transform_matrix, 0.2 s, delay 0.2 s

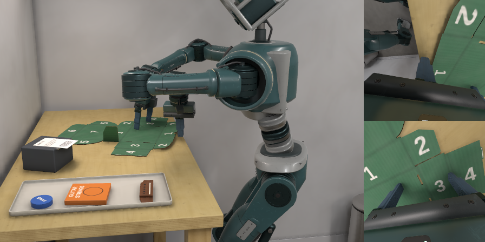R 498 -88 16, 15 0 -99, -3 -100 0, 110. L 299 30 25, 0 -17 -99, 99 11 -2, 0. Base. Camera -158 1500 512, 28 -92 -27, -96 -29 0
right matrix: 0.988 -0.029 0.150 0.498 -0.029 -1.000 -0.004 -0.088 0.150 -0.001 -0.989 0.016; gripper: 0.110
left matrix: -0.108 0.994 0.000 0.299 0.980 0.106 -0.165 0.030 -0.164 -0.018 -0.986 0.025; gripper: 0.000
base: 0.000 0.000 0.000

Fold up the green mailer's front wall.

right matrix: 0.990 -0.017 0.140 0.497 -0.016 -1.000 -0.004 -0.089 0.140 0.002 -0.990 -0.004
left matrix: -0.109 0.994 -0.004 0.314 0.980 0.106 -0.167 0.033 -0.165 -0.022 -0.986 0.016
